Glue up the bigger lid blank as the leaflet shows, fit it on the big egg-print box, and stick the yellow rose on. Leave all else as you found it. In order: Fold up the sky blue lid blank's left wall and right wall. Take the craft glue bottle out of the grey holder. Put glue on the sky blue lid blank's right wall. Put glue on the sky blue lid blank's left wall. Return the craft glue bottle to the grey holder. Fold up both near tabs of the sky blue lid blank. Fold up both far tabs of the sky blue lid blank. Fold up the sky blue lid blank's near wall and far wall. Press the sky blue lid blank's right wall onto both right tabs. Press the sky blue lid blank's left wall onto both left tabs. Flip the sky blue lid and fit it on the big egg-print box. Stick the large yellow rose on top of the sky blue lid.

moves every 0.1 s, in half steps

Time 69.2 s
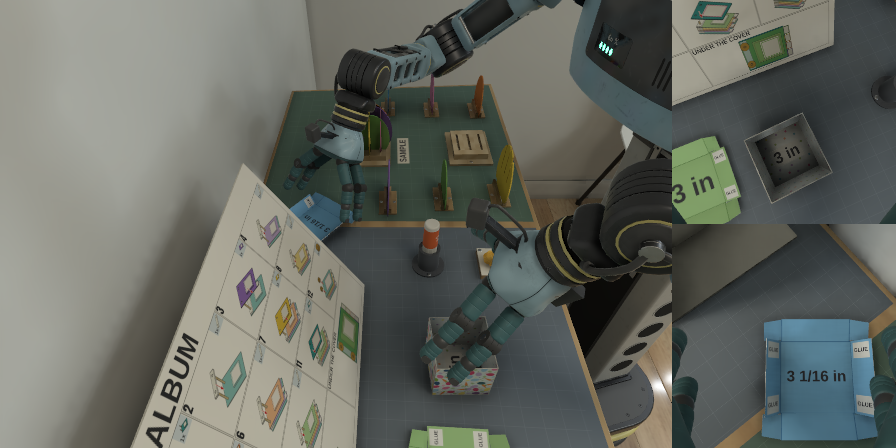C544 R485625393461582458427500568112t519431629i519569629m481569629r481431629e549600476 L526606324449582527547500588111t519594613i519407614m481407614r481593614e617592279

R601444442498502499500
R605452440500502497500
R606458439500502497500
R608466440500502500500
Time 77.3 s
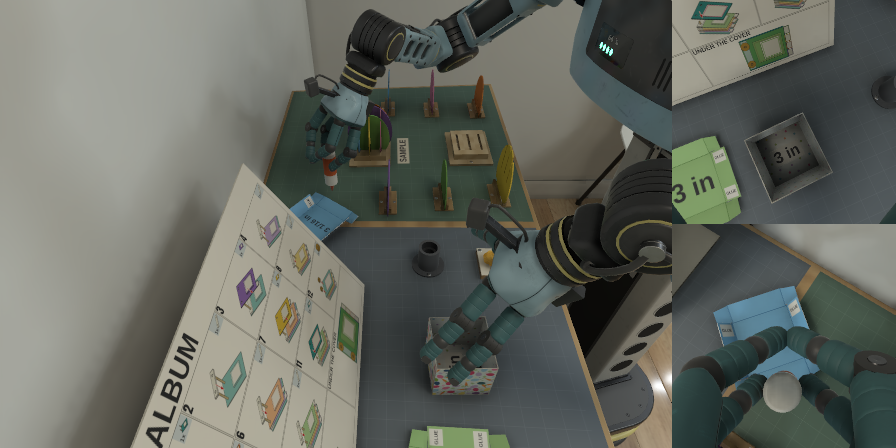C544 R483616411450582473453500588000t519495631i519509630m481517631r481481631e553600482 L526606324449582527547500588111t519594613i519407614m481407614r481593614e617592280

R423518518e476488487
R450522512
R478526507
R496524505
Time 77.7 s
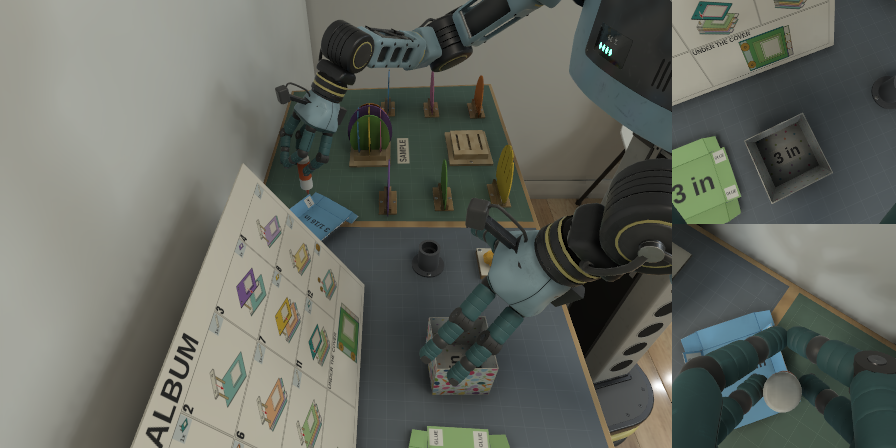C544 R470620414450582473452500588000t519495631i519509630m481517631r481481631e550599480 L526606324449582527547500588111t519594613i519407614m481407614r481593614e617592279

R502520501
R500514503
R500510503
R500506503
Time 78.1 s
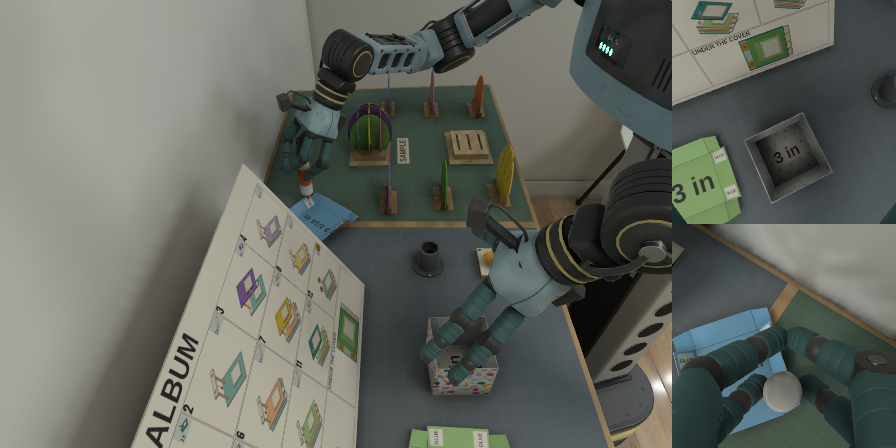C544 R470624415449582473453500588000t519495631i519509630m481517631r481481631e551599480 L526606324449582527547500588111t519594613i519407614m481407614r481593614e617592279

R500506503
R502506501
R502508501
R502508501
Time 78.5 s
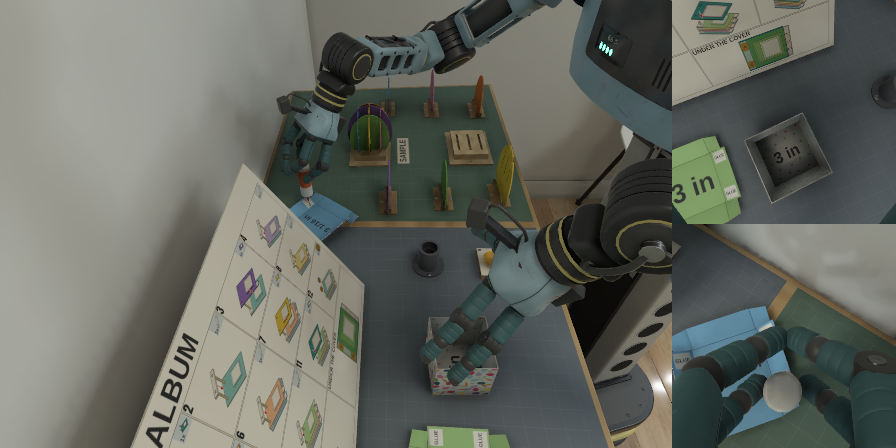C544 R470625415449582473453500588000t519495631i519509630m481517631r481481631e552600480 L526606324449582527547500588111t519594613i519407614m481407614r481593614e617592279

R500508503
R500506503
R500506503
hold
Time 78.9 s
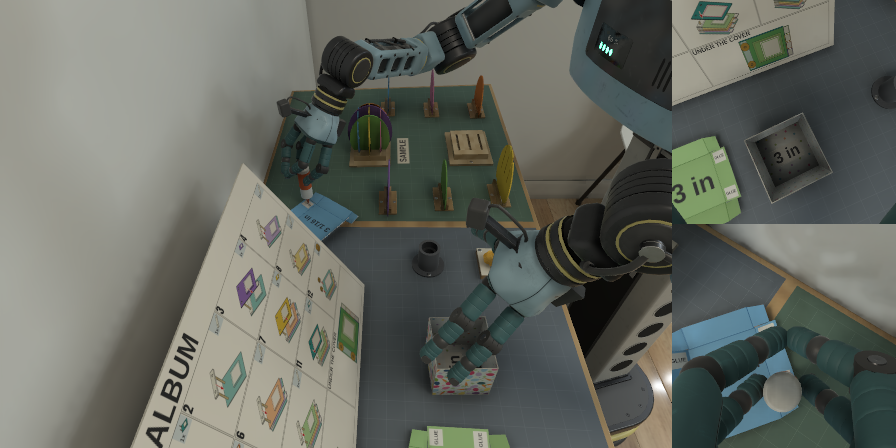C544 R470627415449582473453500588000t519495631i519509630m481517631r481481631e552600480 L526606324449582527547500588111t519594613i519407614m481407614r481593614e617592280

hold
hold
R501496498
R501486496
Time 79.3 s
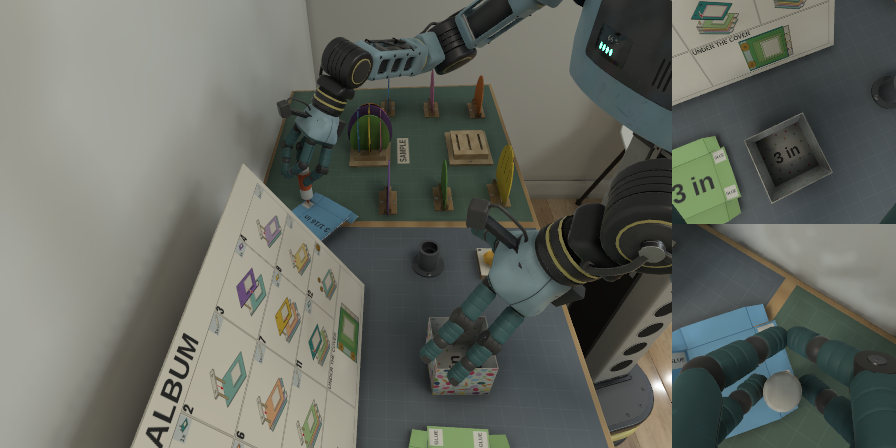C544 R470627415449582473453500588000t519495631i519509630m481517631r481481631e552600480 L526606324449582527547500588111t519594613i519407614m481407614r481593614e617592280

R499480492
R498492490
R497508492
R498502496i500496499
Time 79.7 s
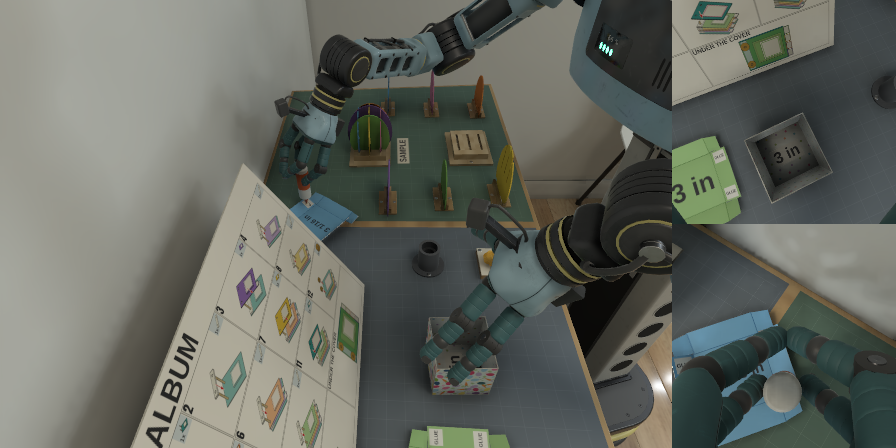C544 R469626413450582473453500588000t519495631i519509630m481517631r481481631e551600479 L526606324449582527547500588111t519594613i519407614m481407614r481593614e617592280

R497484495
R480480477
R463488457
R457498449
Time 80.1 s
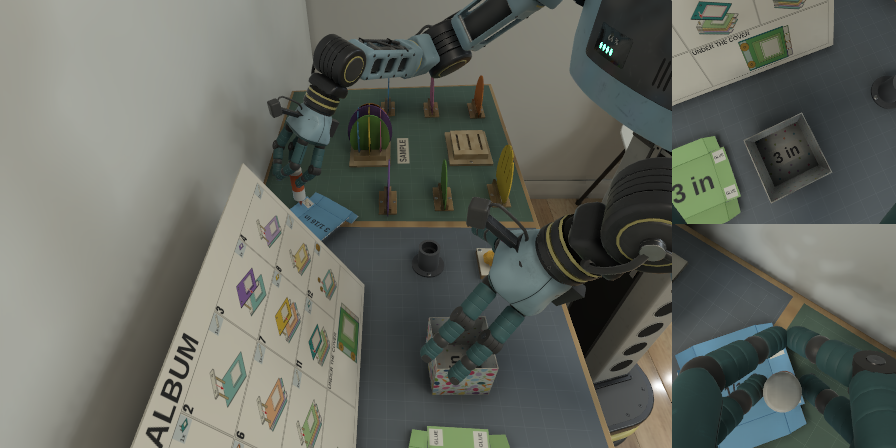C544 R465624410450582473453500588000t519495631i519508630m481517631r481481631e548599474 L526606325449582526547500588111t519594613i519407614m481407614r481593614e617592280

R461502453
R477510472
R491516489
R497506497
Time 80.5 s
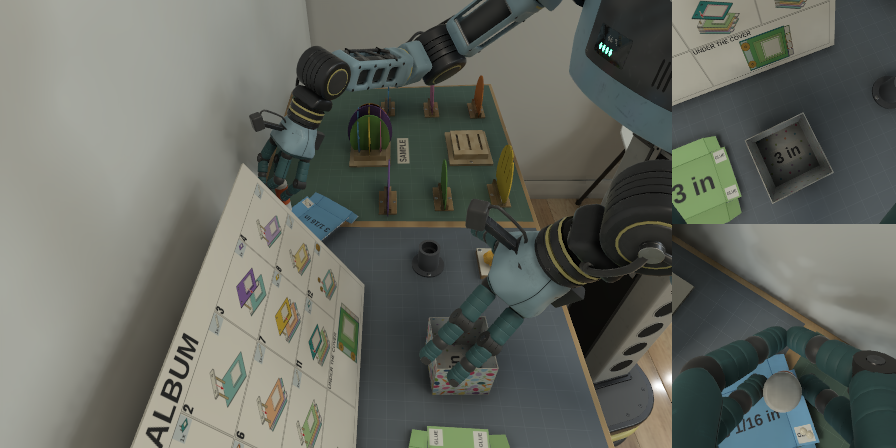C544 R460625403450582473453500588000t519495631i519508631m481517631r481481631e544599467 L526606324449582527547500588111t519594613i519407614m481407614r481593614e617592279

R497490497
R495494493
R495508493
R497502495
